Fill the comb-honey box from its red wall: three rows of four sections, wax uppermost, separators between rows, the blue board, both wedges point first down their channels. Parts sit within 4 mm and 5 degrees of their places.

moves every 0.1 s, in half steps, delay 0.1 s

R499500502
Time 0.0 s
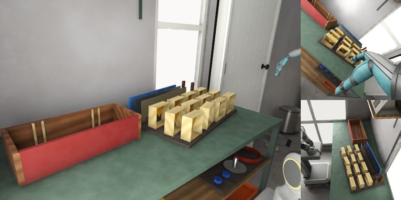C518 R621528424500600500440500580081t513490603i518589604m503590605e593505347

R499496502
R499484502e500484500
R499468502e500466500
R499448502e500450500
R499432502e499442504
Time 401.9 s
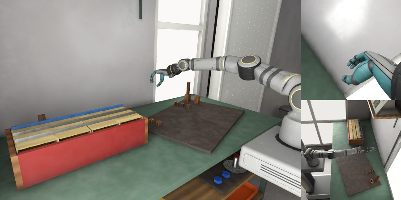C518 R506562537464590526427456553030t512518604i520560606m505561606e599527459

B500429500
B500432499
B500436499
B500440500
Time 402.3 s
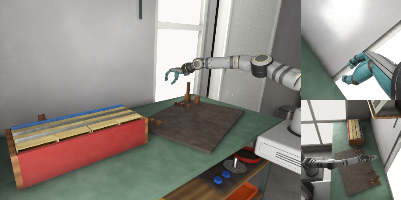C518 R529562555464590526428456553030t512518604i520560606m505561606e622527477

B500443500
B500447500
B500452500
B500457500
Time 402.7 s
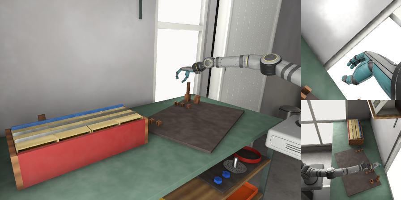C518 R547562569464590526428456553030t512518604i520560606m505561606e641527492

B500462500
B500467500
B500472500
B500477500
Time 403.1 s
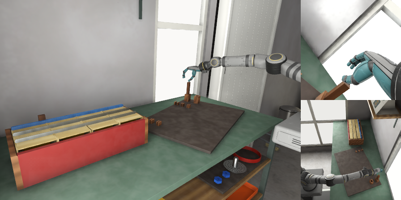C518 R559562578464590526428456553030t512518604i520560606m505561606e654527502

B500483500
B500489500
hold
hold
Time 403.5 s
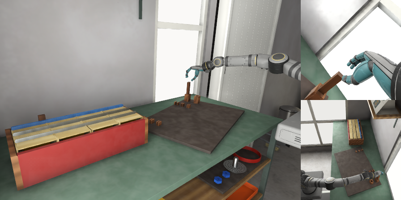C518 R564562582464590526428456553030t512518604i520560606m505561606e660527507

hold
R501512498498500496500
R502522497496500495500
R503532495496500495500
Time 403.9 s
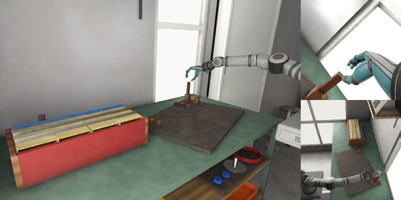C518 R563563582465590526427457553030t512518604i520560606m505561606e660527507

R502536497
R501534498
R503532499
R500522500
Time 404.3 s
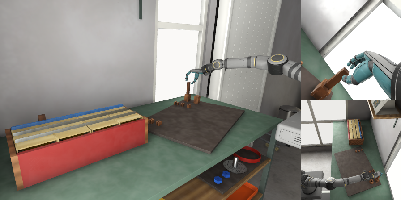C518 R564568581467591524426459554030t512518604i520560606m505561606e659528507

hold
hold
hold
hold
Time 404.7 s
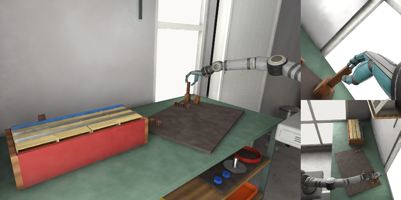C518 R564571581467591524426459554030t512518604i520560606m505561606e659529507

hold
hold
hold
R503498502
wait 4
R496500499
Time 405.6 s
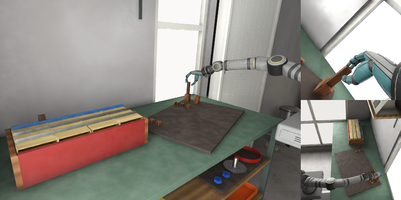C518 R564571582467591524426459554030t512518604i520560606m505561606e659530507

R494500498502500501500
R492500497
R496500499
hold
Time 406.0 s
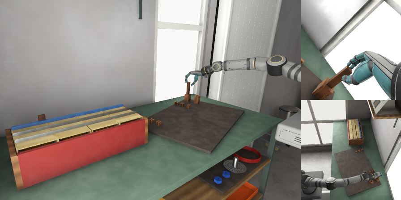C518 R563571582466591525427458554030t512518604i520560606m505561606e658530507

hold
hold
Rt501503500i500495500m500497500
Rt501505500i500493500m500494500
Ri500493499
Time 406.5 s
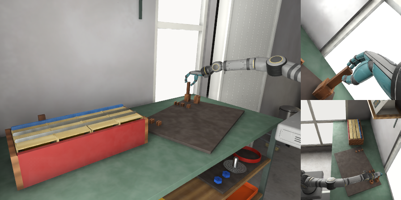C518 R563571582466591525427458553029t512519604i520559606m505561606e658530507

Rt500504500i500493499m500494499
Rt500504500i500494500m500494500
Rt500504500
Rt500504500i500497500m500495500
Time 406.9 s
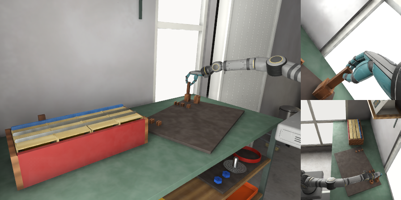C518 R563571582466591525427458553016t513524604i520551605m505553605e658530507

Rt500499500i500500499m500494500
Rt500504499i500496499m500498499
Rt500508498i499495499m500498498
Rt501513496i499493498m500497497
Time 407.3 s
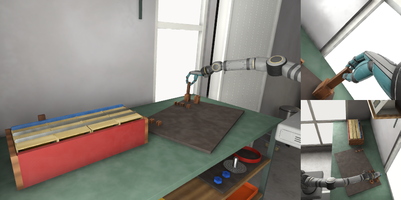C518 R563571582466591525427458553013t513524605i520549605m505549606e658530507

hold
Rt501512497i499493498m500495498
hold
hold
hold
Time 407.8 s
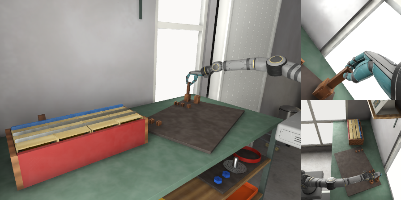C518 R563571582466591525427458554011t513526604i521548606m505550605e658530507

R500496500
R500480500
R500458500
R500432500501502503500
R502414501502502504500
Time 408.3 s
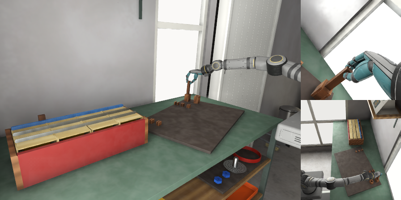C518 R563566581466591525427458554011t513526604i521548606m505550605e658528506

R503400499504500505500
R503394499504500505500
R508392496502502504500
R511394491500504500500
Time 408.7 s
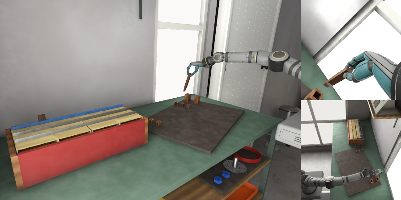C518 R563553582465590527428456553010t512526604i520548606m505549605e659524505

R522406481495510497500
R533422472491516492500t502511496
R549446460486522485500e534422475
R561464452482528480500
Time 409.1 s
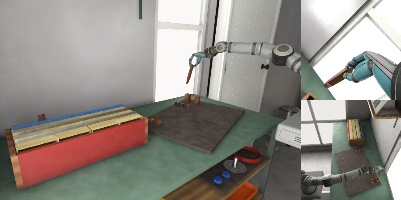C518 R566540579467591526430458558010t513526604i520548606m505549605e660516503

R568482449479530478500
R567490451477530477500
R558496457480526479500
R547498466484522484500
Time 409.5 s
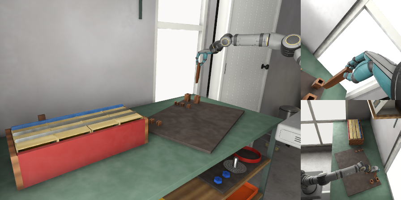C518 R576537571481596520436472571010t513526604i520548606m505549605e665504498

R532500478
R518500488494508494500
hold
Rt503511497i498493497
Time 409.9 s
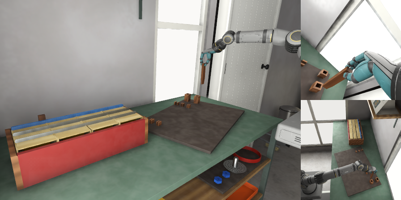C518 R581537567488598516440480578010t513526604i520548606m505549605e667499494

hold
hold
B500501500
B500505500
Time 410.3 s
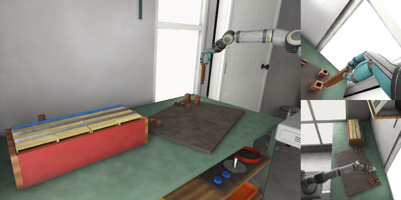C518 R581537567488598516440480578010t514526604i520548605m505549605e667499494

B500512500
B500520500
B500527500
B500533501
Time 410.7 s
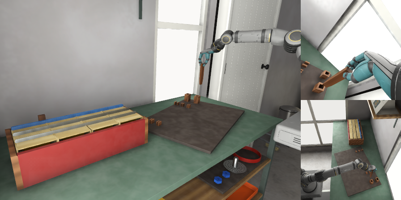C518 R577537564488598516440480578010t514526604i520548605m505549605e664499492

B500539501
B500545500
B500551500
B500556501
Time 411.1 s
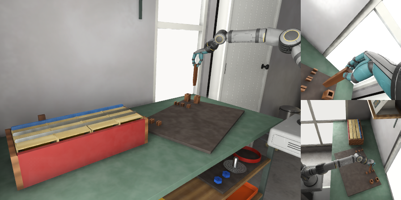C518 R564537554488598516440480578010t514526604i520548605m505549605e652499482

B500561501
B500565501
B500568500
B500571501
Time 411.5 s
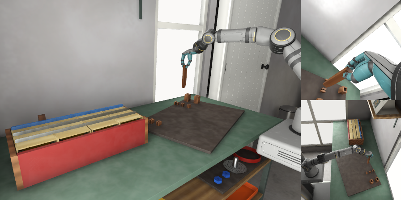C518 R543537538488598516440480577010t514526604i520548605m505549605e633499467

Rt501512497i499494498m500497499 B500574501
B500576501
B500578500
B500578501
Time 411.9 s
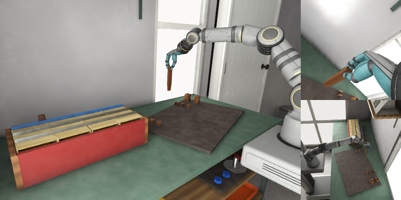C518 R519537519488598516440480577010t513526604i520548606m506549605e609499449

B500578501
B500578501
B500577501
B500575501
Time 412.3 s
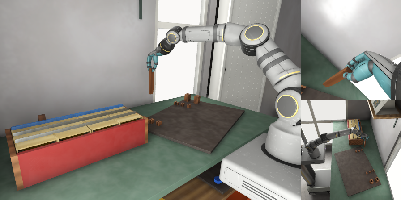C518 R494537498488598516440480577010t513526604i520548606m506549605e584499429

B500572501
B500569500
B500566500
B500562501
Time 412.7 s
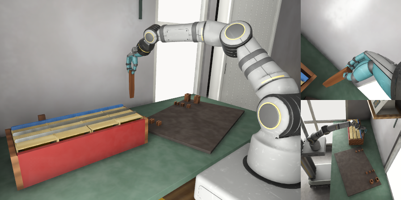C518 R471537480488598516439480577010t513526604i520548606m506549605e561499410

B500557501
B500552501
B500547500
B500541500
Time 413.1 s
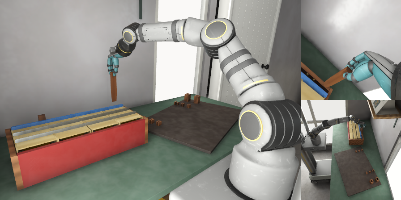C518 R453537465488598516439480577010t513526604i520548606m506549605e542499395

B500534500
B500528501
B500521500
B500515500
